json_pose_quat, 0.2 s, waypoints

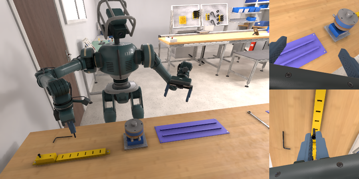R 563 -233 171, 0 -1 -100, 94 33 0, 9. L 431 294 193, 64 -50 -58, -62 -79 -1, 110. Base. Camera 1036 -2 604, -87 10 -48, 13 99 -4
{"right": {"position": [0.563, -0.233, 0.171], "rotation": [0.004, 0.577, 0.817, -0.001], "gripper": 0.009}, "left": {"position": [0.431, 0.294, 0.193], "rotation": [0.148, 0.838, -0.292, 0.436], "gripper": 0.110}, "base": [0.000, 0.000, 0.000]}

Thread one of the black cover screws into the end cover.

{"right": {"position": [0.558, -0.181, 0.187], "rotation": [-0.001, 0.526, 0.851, -0.001], "gripper": 0.000}}
